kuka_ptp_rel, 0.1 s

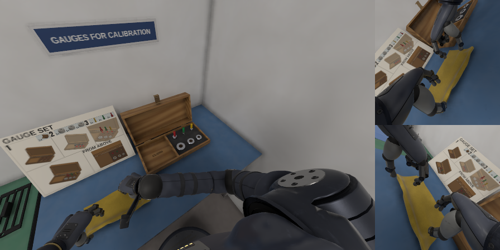R joints 26 13 -66 115 7 -74 35, 384 97 56, 7 9 -99, 76 64 12, 50, tips 15 14 125, 24 80 126, 6 79 125, -10 40 66, -21 39 59. L joints -32 35 4 140 31 -59 -5, 337 238 58, 13 2 -99, -87 47 -11, 50, tips 15 -15 124, 24 -79 125, 6 -79 126, -10 -40 66, -21 -39 60. Torso joints 790. Base. Camera 123 -36 644, 64 -32 -70, -45 -89 0

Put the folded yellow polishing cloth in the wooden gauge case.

R: PTP_REL {A1 2.45, A2 -0.29, A3 0.03, A4 -2.59, A5 5.40, A6 1.94, A7 -3.96}
R: GRIP(50.2)
L: PTP_REL {A1 1.81, A2 1.72, A3 -1.86, A4 -0.52, A5 1.59, A6 -0.44, A7 -1.70}
